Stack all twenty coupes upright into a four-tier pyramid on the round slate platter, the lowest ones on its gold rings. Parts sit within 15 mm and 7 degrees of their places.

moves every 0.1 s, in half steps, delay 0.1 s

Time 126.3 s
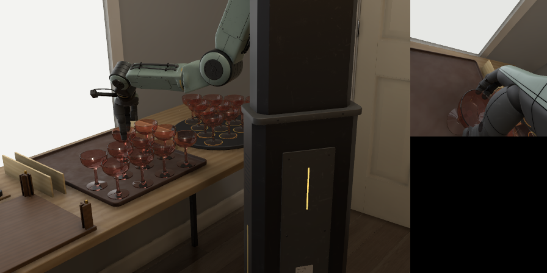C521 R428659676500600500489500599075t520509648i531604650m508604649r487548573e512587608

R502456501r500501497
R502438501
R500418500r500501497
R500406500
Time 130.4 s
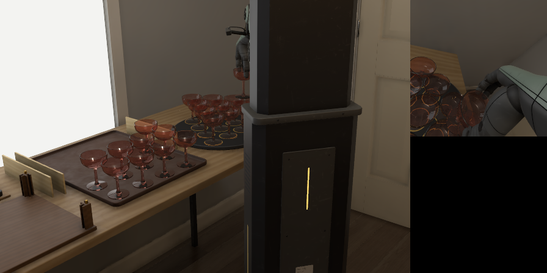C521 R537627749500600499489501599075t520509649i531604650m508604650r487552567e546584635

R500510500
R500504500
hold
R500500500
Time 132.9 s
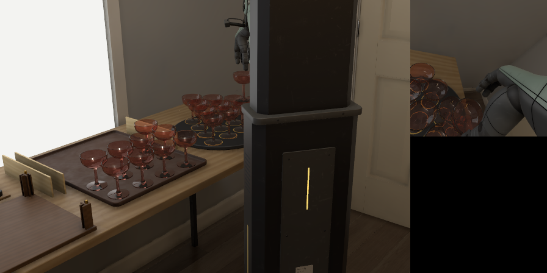C521 R536616749500600500489500599091t520501649i531611650m509611650r487548579e545584637

R427472457
R414490448
R408502446
R408510448
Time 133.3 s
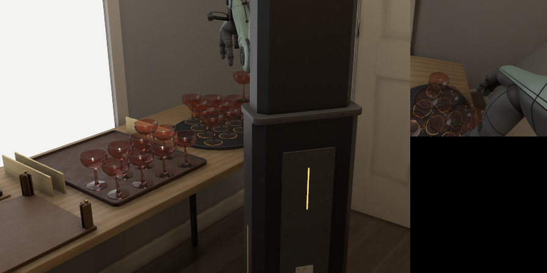C521 R519611739500600500489500599096t520499649i531614650m509613650r487548579e540586631

R408522446
R410530447
R414540448
R415546451
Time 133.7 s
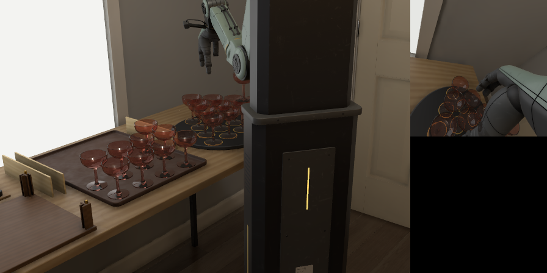C521 R497617725500600500489500599096t520499649i531614650m509613650r487548579e534589620

R415548451
R416548449
R417548450
R417548450
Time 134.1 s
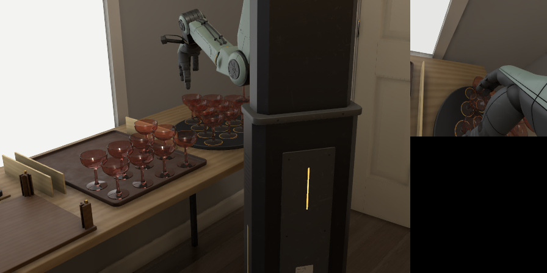C521 R478628714500600500489500599096t520499649i531614650m509613650r487548579e530591614

R416548449
R415548451
R415548451
R418548453
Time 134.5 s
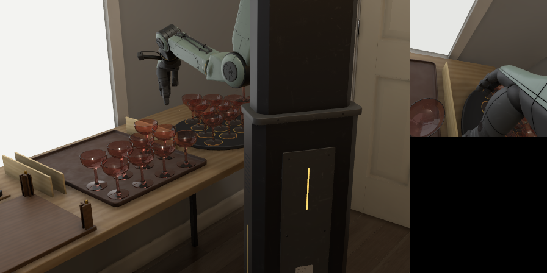C521 R461638704500600500489500599096t520499649i531614650m509613650r487548579e527591612

R429546458
R443544466
R465536477
R483526490
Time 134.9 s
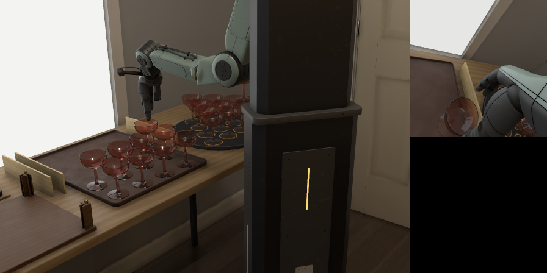C521 R447648696501600500489500599096t520499649i531614650m509613650r487548579e521589611

R493512497
R498502499
hold
hold
R500516500t500502500i500499500m500499500
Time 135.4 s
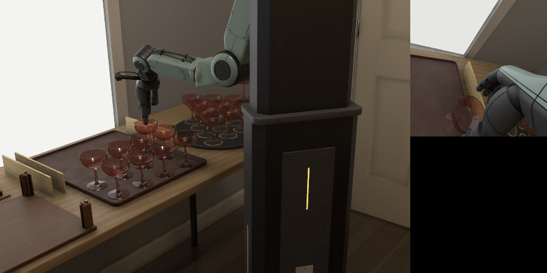C521 R445650695500600500489500599096t520499649i531614650m509613650r487548579e520589611

R502532501t500506501i500497501m500497500r500500499
R502534501t500503500i500497500r500500501
R500524500t500505500i500495500m500495500
R500514500i500497500m500495500r500500501
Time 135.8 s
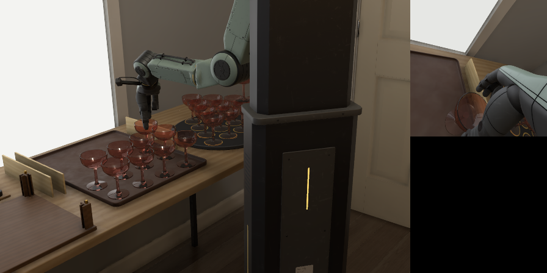C521 R445656695500600500489500599089t520502649i531611650m509611650r487548579e520589611

R500506500t499504500i500496500m500495500
R500504500t499504500i500496500m500495500
Rt500504500m500495500
R500502500t500504500i500496500m500495500
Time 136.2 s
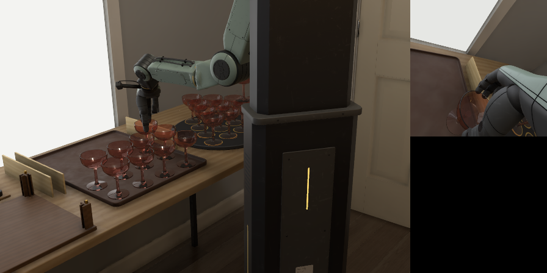C521 R445658695500600500489500599080t519506649i531606650m508606650r487548580e519589612

R500502500t500501500i499500500m500499500
R500504500t500506500i500498500m500498500r500500498
Rt500512500i500496500m500496499r500500496
Rt501513500i500495500m500494499
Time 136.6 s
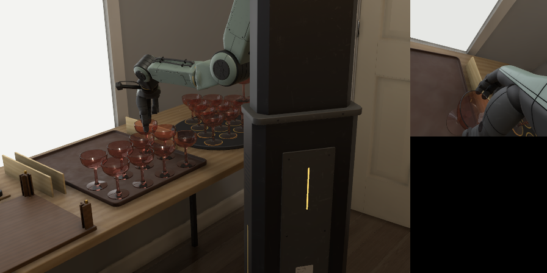C521 R445658695500600500489500599077t519508649i531605650m508604650r487548578e519589612

Rt501514500i499493500m500493499r500500496
Rm499492499r500500497
Rr500500497
Ri500493500r500500497
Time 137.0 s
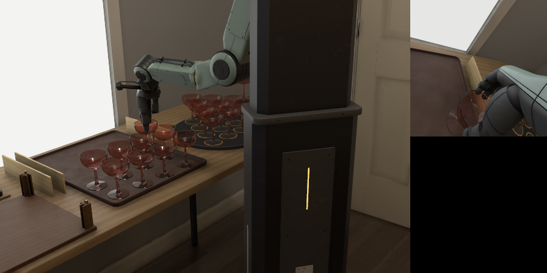C521 R445658695500600500489500599076t520509649i531604650m508603650r487548574e519589612

R500492500
R500478500t500513499r500501497
R500456500
R502438501r500501497
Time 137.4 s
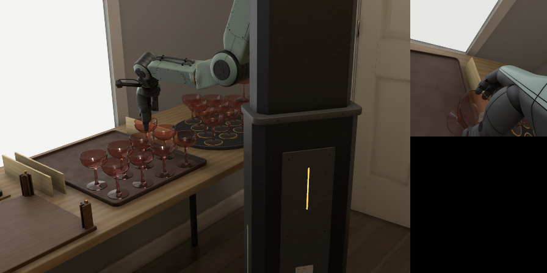C521 R445654695500600500489500599076t520508649i531604650m508603650r487549570e520589611

R504420502
R508410506r500501498
R520414518
R535426530
